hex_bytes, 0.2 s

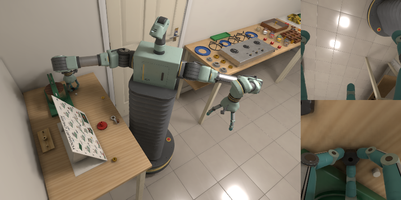R -543 1097 1097, 0 100 0, 67 0 -74, 26, tips 0 -22 146, 18 10 146, -18 11 146. L 476 826 660, 0 100 -1, -97 0 23, 142, tips 0 82 147, 71 -41 147, -71 -41 147. Base. Camera 1113, 5 73 68, 100 -7 0

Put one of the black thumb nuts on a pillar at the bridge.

800800800800800800EB58008067F4800800800800800800800800800800800800000800800800800800800800800800800800800
